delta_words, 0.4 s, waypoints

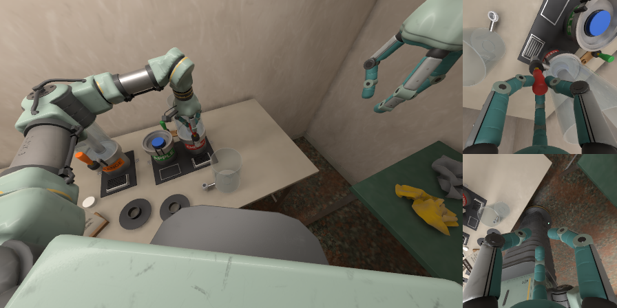R 286 174 256, 0 100 0, 50 0 -87, 32, tips 0 -24 147, 21 12 146, -21 12 146. L -159 436 461, -6 99 13, -99 -7 9, 19, tips 0 17 146, 16 -9 147, -15 -8 146. Base. Camera 1527, 0 81 59, 100 0 0

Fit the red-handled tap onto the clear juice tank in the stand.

R right 0 tipaway 0 close 1i500500500m501501499 L down 4 tipaway 0 close 16t502484492i479515486m514507493 B500500500
